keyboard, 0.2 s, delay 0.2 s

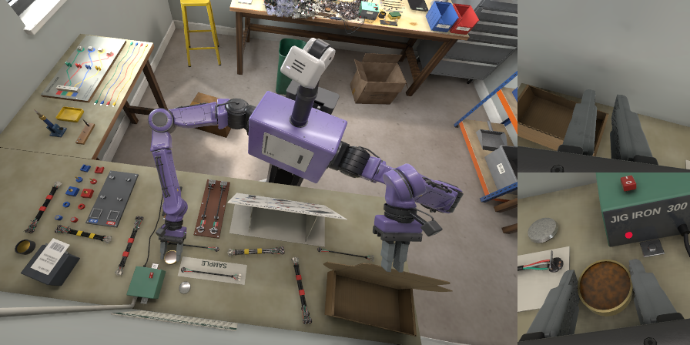R -299 1034 162, -10 57 -81, -99 0 12, 52. L 369 618 81, -1 60 -80, -100 0 1, 20. Base. Camera 1057, 5 88 47, 100 -6 0

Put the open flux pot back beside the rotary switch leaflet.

R> d1 r18 w1 x10
